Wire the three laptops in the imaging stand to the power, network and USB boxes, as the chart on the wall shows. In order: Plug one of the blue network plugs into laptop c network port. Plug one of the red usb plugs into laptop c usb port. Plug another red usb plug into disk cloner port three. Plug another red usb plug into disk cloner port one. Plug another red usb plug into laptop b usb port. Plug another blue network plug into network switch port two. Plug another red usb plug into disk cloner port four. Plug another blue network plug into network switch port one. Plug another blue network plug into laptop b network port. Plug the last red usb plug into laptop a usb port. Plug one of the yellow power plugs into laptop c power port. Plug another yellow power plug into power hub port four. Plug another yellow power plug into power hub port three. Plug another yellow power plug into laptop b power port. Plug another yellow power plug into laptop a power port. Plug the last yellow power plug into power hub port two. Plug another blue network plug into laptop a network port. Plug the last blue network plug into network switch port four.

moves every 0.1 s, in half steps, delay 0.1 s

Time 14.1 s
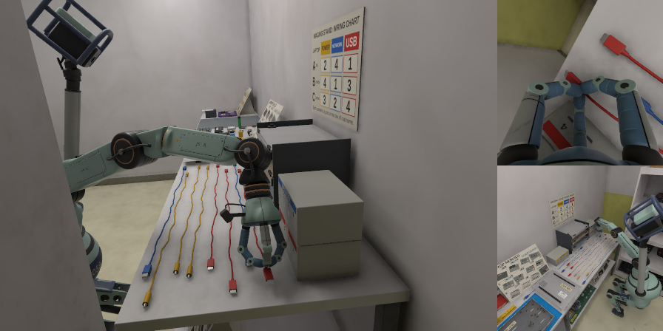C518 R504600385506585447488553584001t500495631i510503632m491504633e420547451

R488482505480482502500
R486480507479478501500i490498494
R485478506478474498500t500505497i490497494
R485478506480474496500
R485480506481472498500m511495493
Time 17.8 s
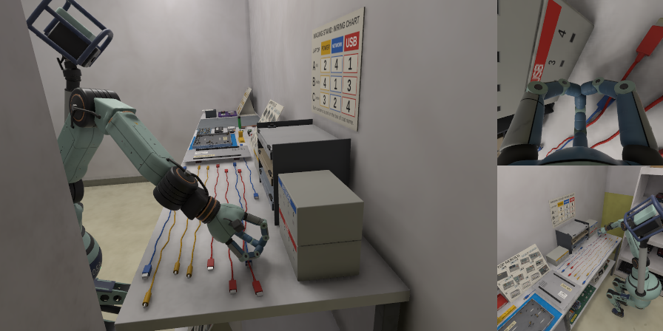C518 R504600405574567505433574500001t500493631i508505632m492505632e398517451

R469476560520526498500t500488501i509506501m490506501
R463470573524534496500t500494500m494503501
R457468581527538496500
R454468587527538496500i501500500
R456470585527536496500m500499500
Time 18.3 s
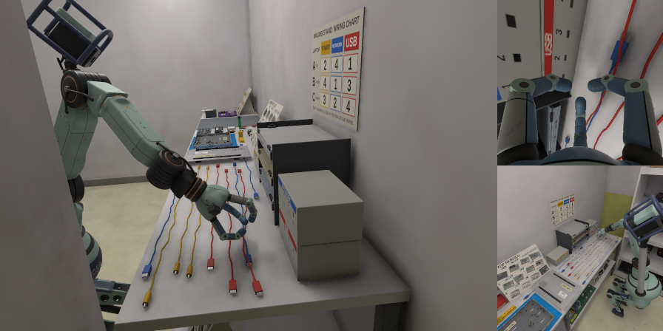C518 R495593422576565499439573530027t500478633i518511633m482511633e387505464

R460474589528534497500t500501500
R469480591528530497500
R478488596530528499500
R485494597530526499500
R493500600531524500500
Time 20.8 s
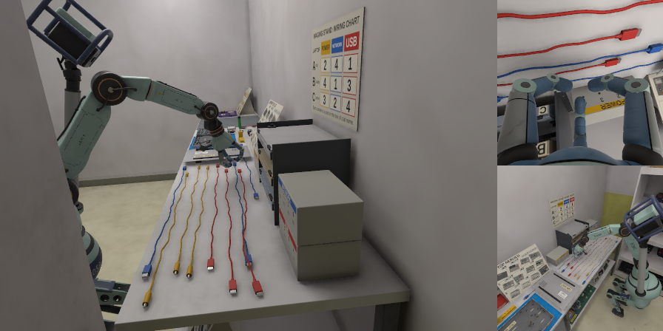C518 R481592555532592523548464580027t500479632i519511633m482511633e390508498

R502506595529522531500
R502508592529518531500
R503510588526516532500
R503514578523514529500
R504518568520512527500
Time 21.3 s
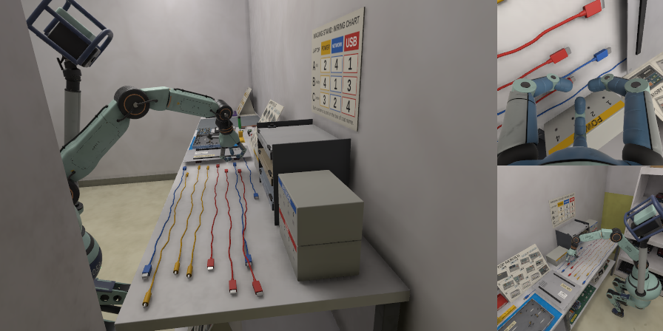C518 R480594581510591541574466558027t500479632i519511633m482511633e402522509

R502526551515508520500
R501534537510504513500
R502534520504502508500
R502530507
R502520501500500503500
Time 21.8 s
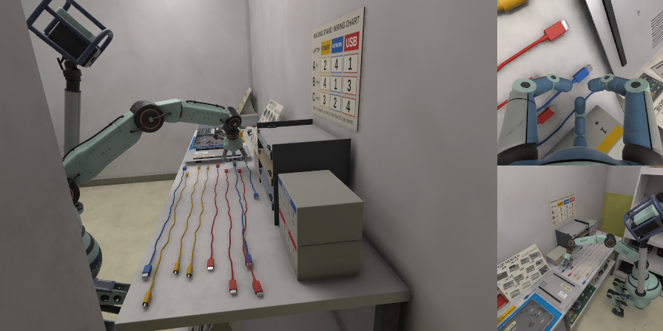C518 R480601594497586550583473550027t500479632i519511633m482511633e409534516

hold
R500500500500500500500
hold
R500500500
hold
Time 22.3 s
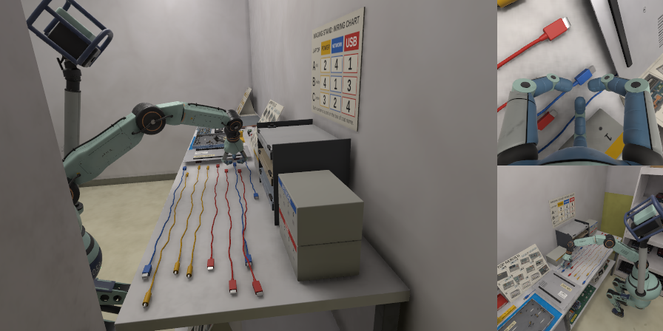C518 R480603594497586550583474550027t500479632i519511633m482511633e410536517

R500502500t500505500i496498500m504497500
R500506503
R499510504i496498500m505498500
R501512506t500500499i498499499m502499499
R499510504t500502498i495497497m505498497
R500510503t500500499i498499499m502499499
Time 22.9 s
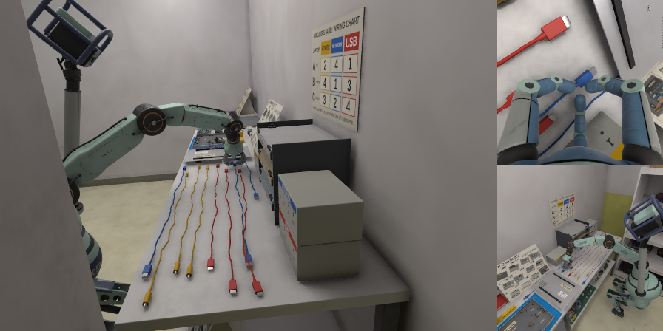C518 R480606595496586550583474550017t500483632i514508632m486508632e410537517

R500510503t500503499i496498498m504497498
R500510503t500505498i494497496m506496496
R499512502t500499501i500500501m500500501
R500512500t500499502i503501503m497502503
R500512500
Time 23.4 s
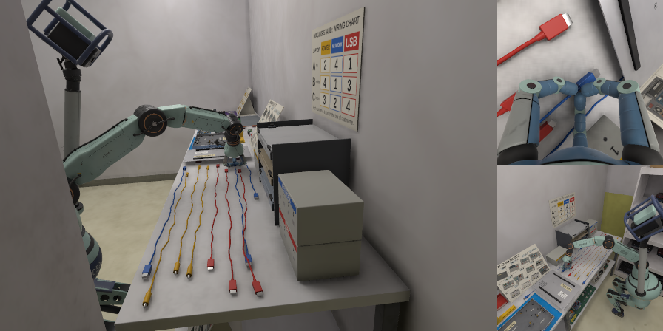C518 R479609596496586550583474550008t500486631i510506630m491505630e410538518

R500512500m497502502
R500512500
Ri501501502
hold
Ri501501503
Rm499500500
Rt500505500i502501502m504497500
R500512500
R500514500
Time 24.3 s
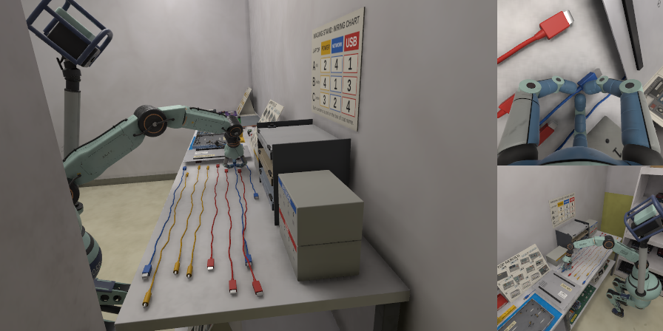C518 R480609596497586551583474550012t500486632i513507631m488507633e411538518

Rt500499500m504497500
R500512503i502501502m504497500
Rt500502499i499499500m503498498
R499508502t500504498i497499499m504498496
R499502502
R500492503
R500478503
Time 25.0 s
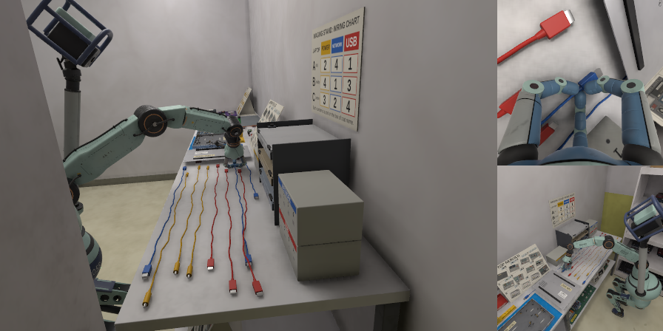C518 R480610596497586550583474550007t500489632i513508630m493505632e411538518

R500468500i498499500
R501466496t500504498i498499499m504496496
R501476496i497498499m505496496
R500488497t500505498
R500496500m506495495
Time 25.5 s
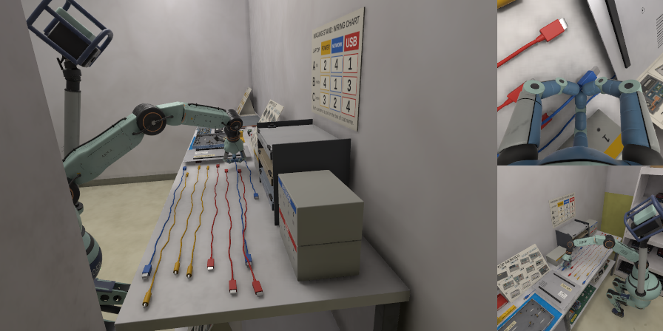C518 R480603595497586550583474550005t500490632i511506630m493505632e410536517

hold
Ri500500501m505495497
Rt500503498m504495497
R497492497t500504497i499499500m506494495
R495476493500502497500t500503498i501500501m504495497
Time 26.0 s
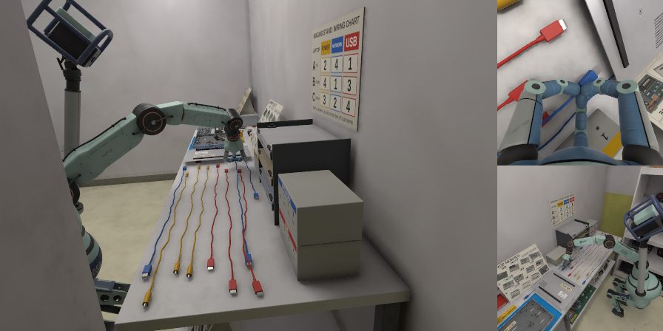C518 R480602595497586550583474550003t500491632i508505629m493506633e410536517

R492456488500508497500t500504498i500500501m505495496
R490440481501516498500t500505497i499500500m506494495
R490430468503524497500m505495496
R489428450501532496500m506494495
R492436434501536498500t500505497i498499499m507494495
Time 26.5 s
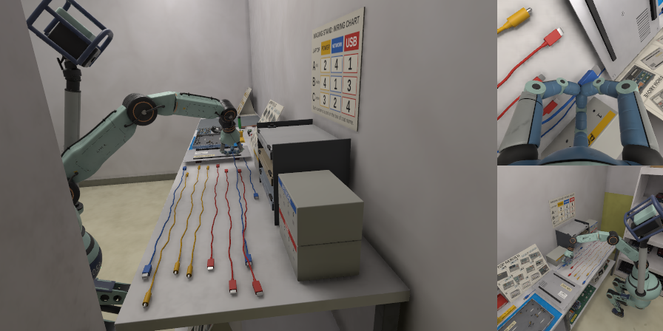C518 R478590591504586551587472540002t500491633i508505630m493506633e403524512

R498454421499536502500t500506497m507493494
R503470414499536502500t500507496i497498498m508493493
R506482414499538502500t500507495i496498497m509492492
R505488416499538502500t500508495m510491492
R506488414500536500500t500507496i497499499m509492493
